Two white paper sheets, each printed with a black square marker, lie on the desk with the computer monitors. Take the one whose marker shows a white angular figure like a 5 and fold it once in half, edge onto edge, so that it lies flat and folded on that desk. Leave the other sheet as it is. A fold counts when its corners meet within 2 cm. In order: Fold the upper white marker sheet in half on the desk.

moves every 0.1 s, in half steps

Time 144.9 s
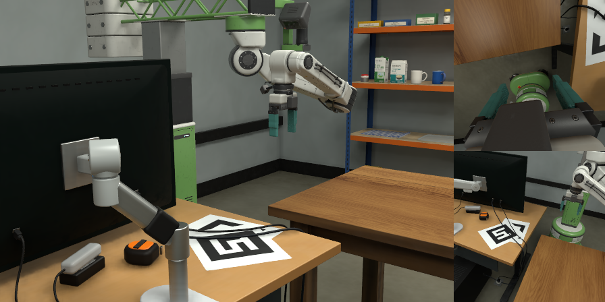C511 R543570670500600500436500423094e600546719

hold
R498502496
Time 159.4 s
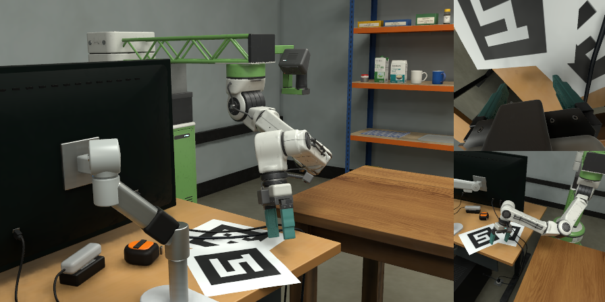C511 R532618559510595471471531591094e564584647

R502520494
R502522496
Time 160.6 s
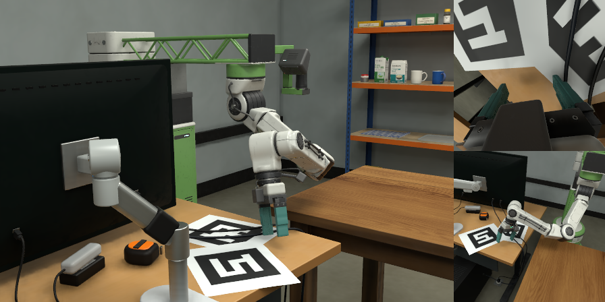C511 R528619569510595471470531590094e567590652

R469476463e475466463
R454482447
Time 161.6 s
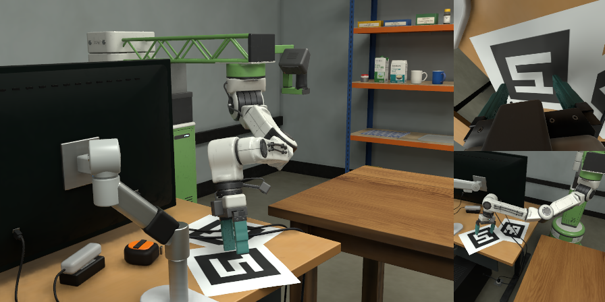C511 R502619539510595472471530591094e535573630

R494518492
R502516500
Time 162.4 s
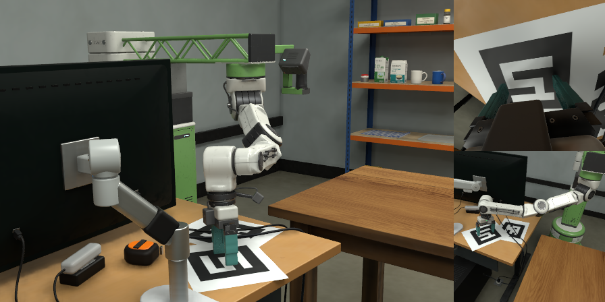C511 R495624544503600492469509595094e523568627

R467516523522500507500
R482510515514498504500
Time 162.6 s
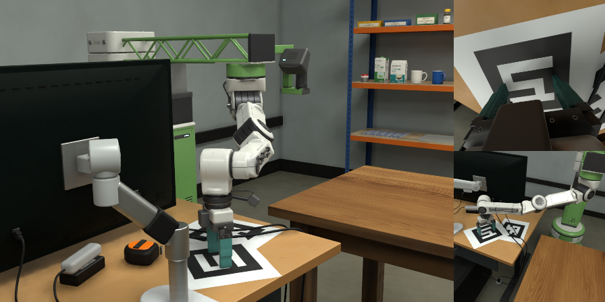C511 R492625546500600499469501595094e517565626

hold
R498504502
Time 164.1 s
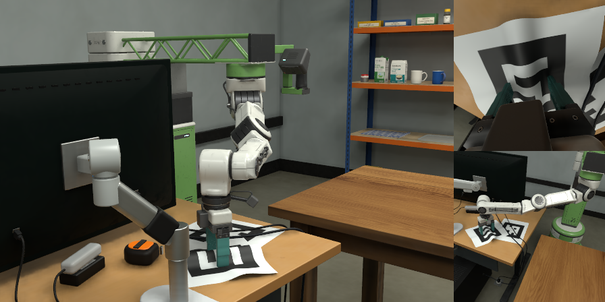C511 R492626546500600500469500595074e515564626

R500504500500500500490
R502504500500500500490
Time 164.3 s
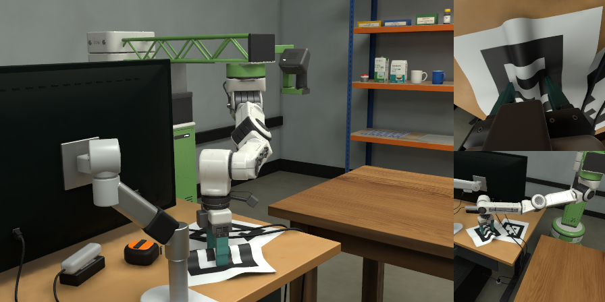C511 R492626546500600500469500595064e515564626

R502504500500500500490
R502504500500500500490
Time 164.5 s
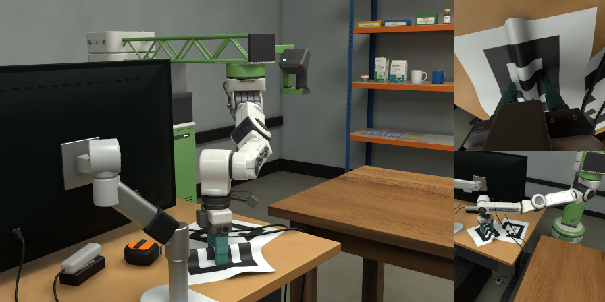C511 R492626546500600500469500595055e515564626

R502504500500500500490
R502504500500500500490
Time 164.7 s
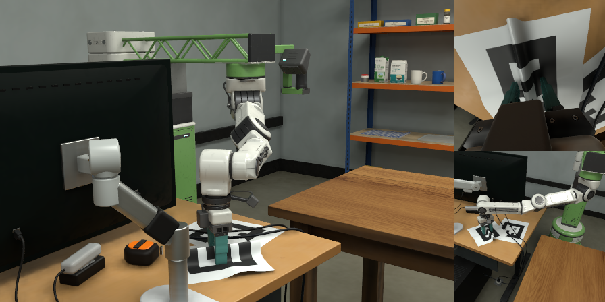C511 R492626546500600500469500595045e515563626

R502504502500500500490
R500504502500500500493
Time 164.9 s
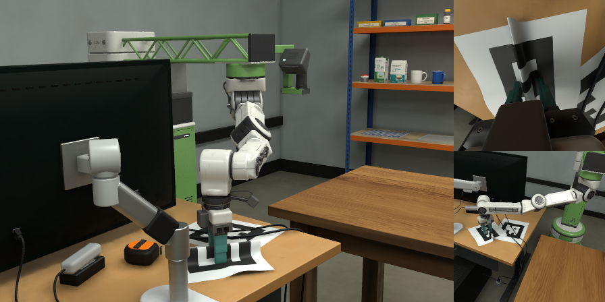C511 R492626546500600500469500595035e515564626

hold
hold
R502500500
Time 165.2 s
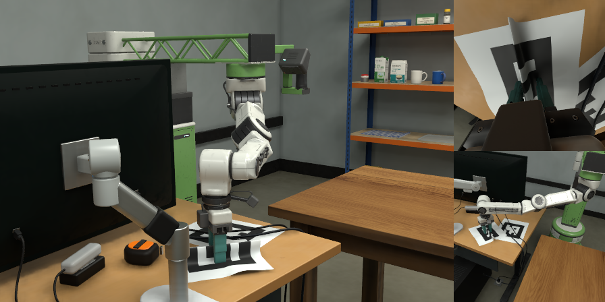C511 R492626547500600500469500595030e516564626

R502494500
R500484500
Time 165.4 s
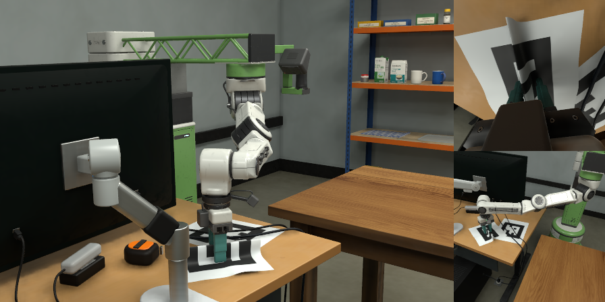C511 R492625547500600500469500595030e516564626

R500476500
R500478500
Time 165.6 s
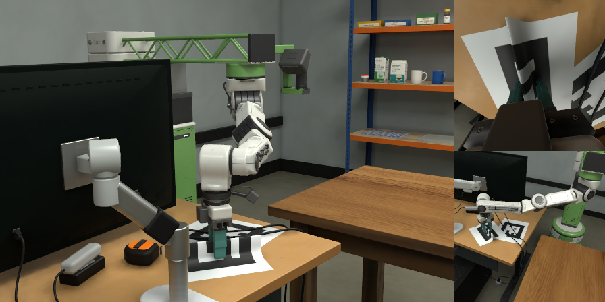C511 R492622547500600500469500595029e516563626

hold
hold
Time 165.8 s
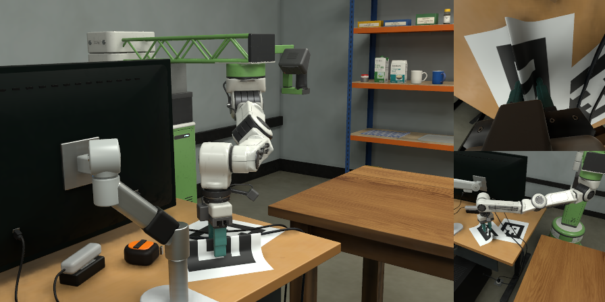C511 R492622546500600500469500595029e516562626

hold
R500488500500500500490
R500474500500500500490
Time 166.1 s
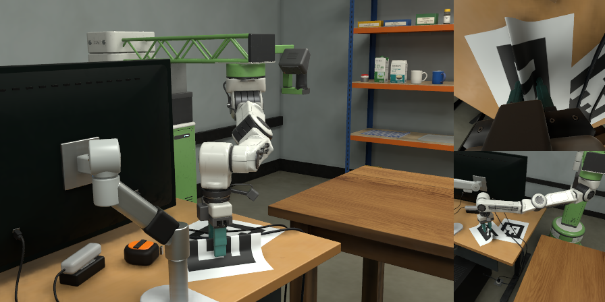C511 R492621546500600500469500595029e516562626

R500458500500500500490
R500450500
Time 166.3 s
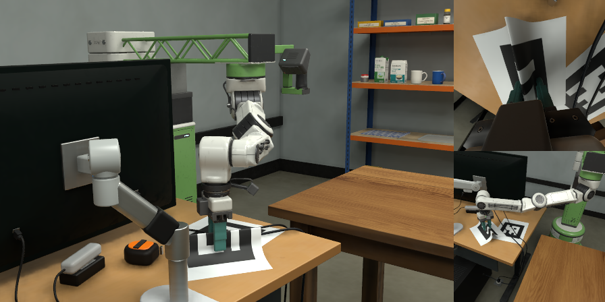C511 R492617546500600500469500595029e517560626

R500440500
R500436500500500500490
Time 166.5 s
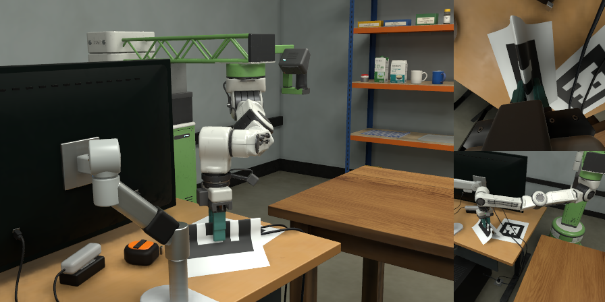C511 R492610546500600500469500595020e517557625

R500442500500500500490
R500454500500500498494
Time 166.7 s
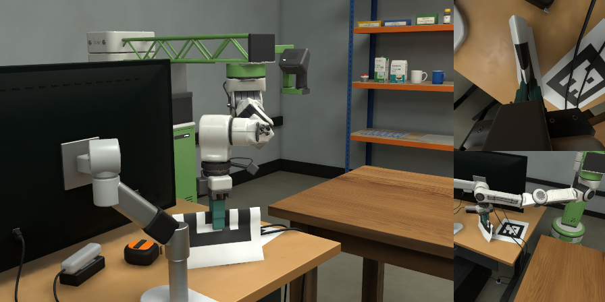C511 R492604546499600500469500595009e517554625

R506476496490500496495
R512494490480500493500
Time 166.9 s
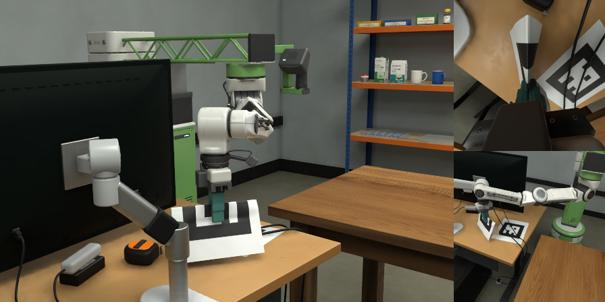C511 R492601546501600497469503595006e518554625

R518506487472500489500e566550512
R516502484466500489500e566540512
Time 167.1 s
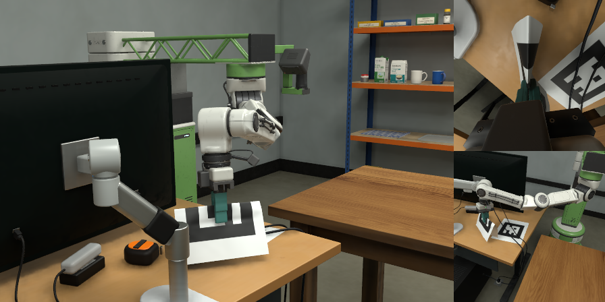C511 R494601544505599487469514594006e525559626

R520504485464500489500e564542516
R521502483464500489500
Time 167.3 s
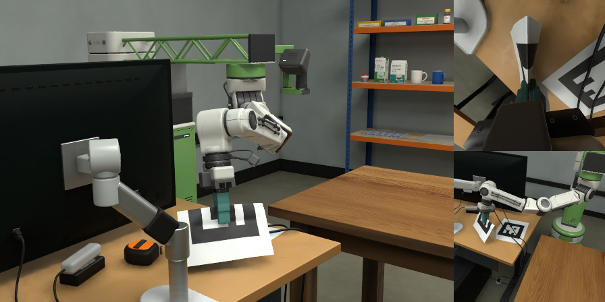C511 R496602543509596474470527591006e532563628

R519502483464500487500
R518502485464500487500
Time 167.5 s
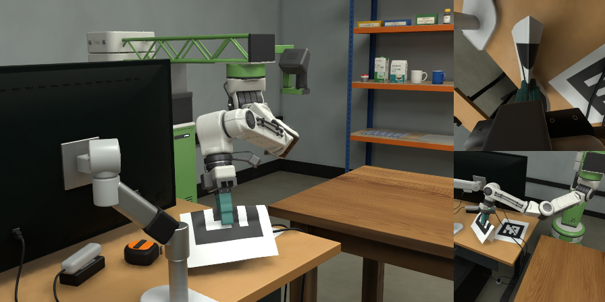C511 R498602541513591461471541587006e537567629

R516506488464500487500
R514516494464500489500
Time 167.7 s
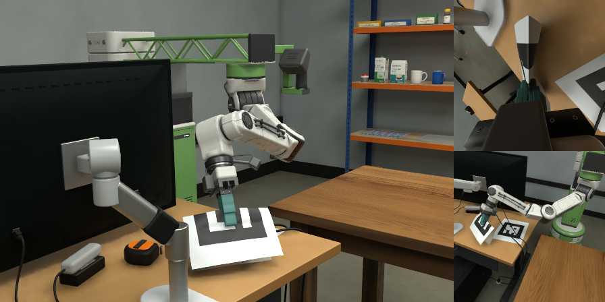C511 R500602539517585450473553581006e542571632

R504538510466500489500
R493558528468500489500
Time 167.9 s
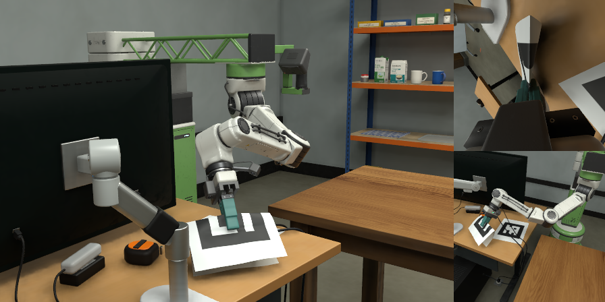C511 R501606540520577439476564573006e546577635

R485566536474500489500
R487566536480500493500
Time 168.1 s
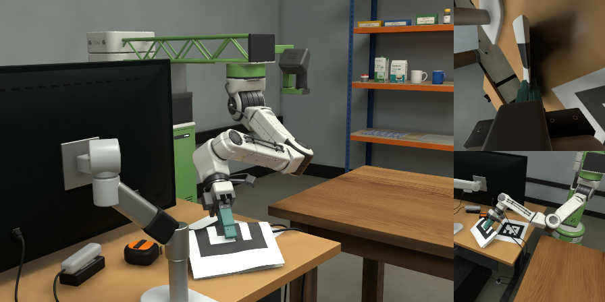C511 R499613544523570432478572566006e549584638

R491556530488500496500
R493544524494500498500
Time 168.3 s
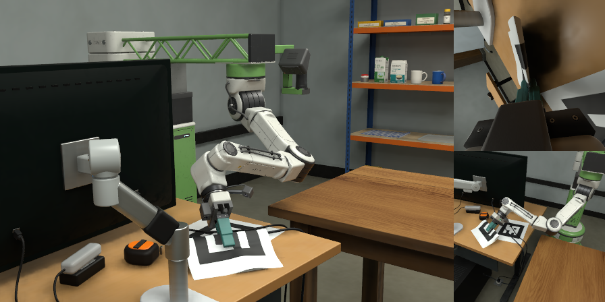C511 R498620547523566428479575562006e550589641

R496522512
R498508504
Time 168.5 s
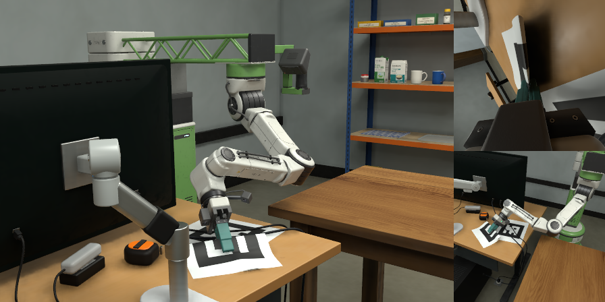C511 R498623549524565428480576562006e550591642

hold
hold
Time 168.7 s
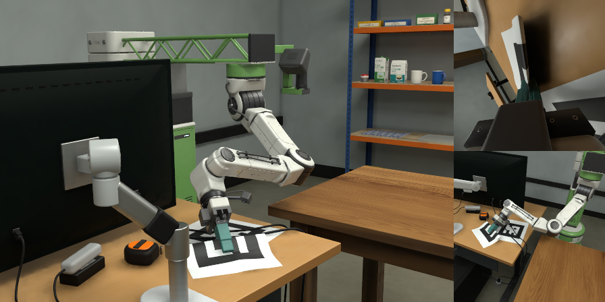C511 R498623549524565428480576562006e550591642

hold
hold
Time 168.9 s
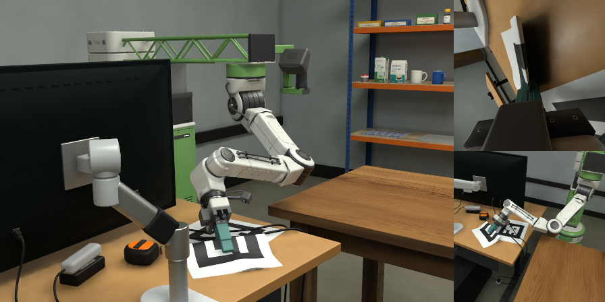C511 R498623549524565428480576562006e550591642

hold
hold
R500494498498500500540
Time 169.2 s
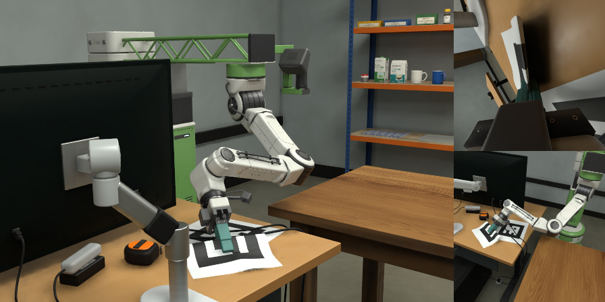C511 R498623549524565428480576562006e550591642

R502490496500500500540
R502486496504500500540
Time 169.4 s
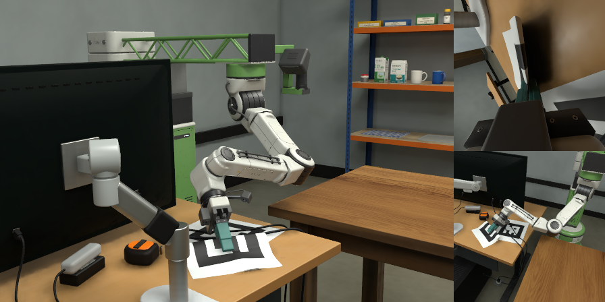C511 R498622548524565428480576561006e550591642

R502484494508500502540
R500486496512500504540
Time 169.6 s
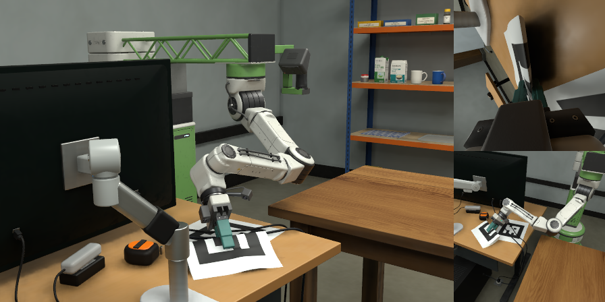C511 R498620548523567429479574564020e550589641

R500492500516500506536
R500496504522500507500
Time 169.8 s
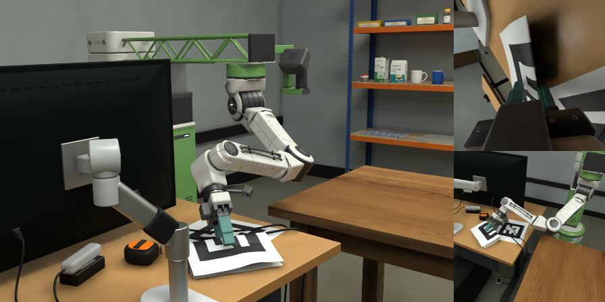C511 R498619548522571433478570568038e549588640

R498498508528500509500
R494500516534500511500
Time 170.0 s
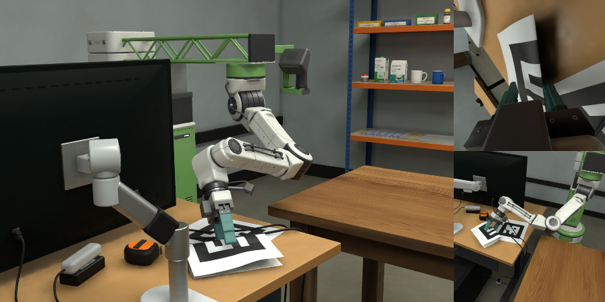C511 R498619548520578441476562574056e547586639

R491504524536500513500
R489504532536500513500
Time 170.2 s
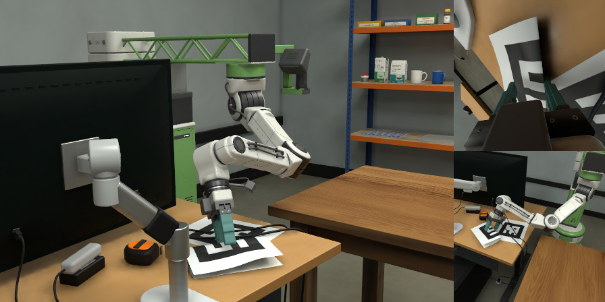C511 R497620551516586452473551582056e545584637

R489502538536500513500
R487490538536500513500
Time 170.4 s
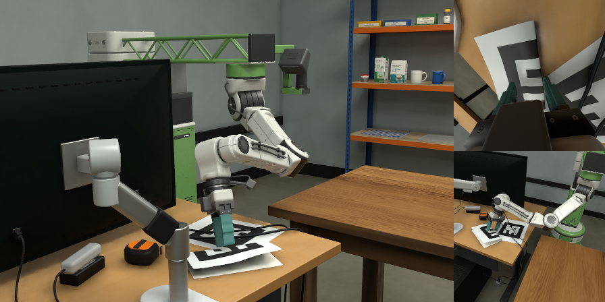C511 R496620555512592464471538588056e544583636

R487476534536498513500
R493454522538484515500
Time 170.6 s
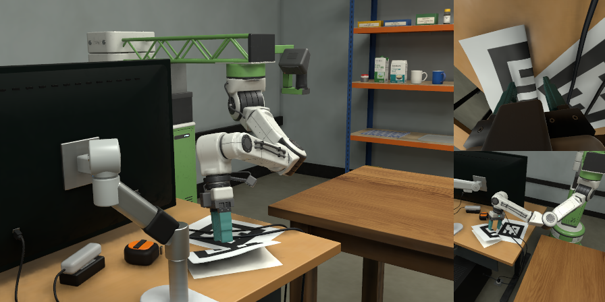C511 R495618558507597476469525592056e542580634

R500442510540466517500
R506456502528444515500e471452479
